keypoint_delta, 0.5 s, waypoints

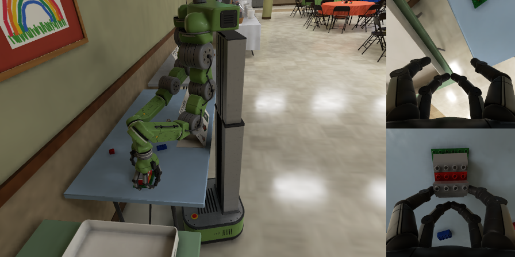R -318 830 956, 0 100 -1, -100 0 10, 57, tips 18 -35 146, 18 38 146, -18 5 146, -18 -4 146. L -218 704 686, -1 100 0, 63 0 78, 76, tips 18 46 147, 18 -46 146, -18 -8 147, -18 8 147. Base. Camera 1680, -3 54 84, 100 6 0

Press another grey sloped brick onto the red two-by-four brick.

R502517503486500504515501501t500526493i500462488m500465477r500534476 L499500500501501499501501499t500500500i500500501m500500500r500500500 B500500500
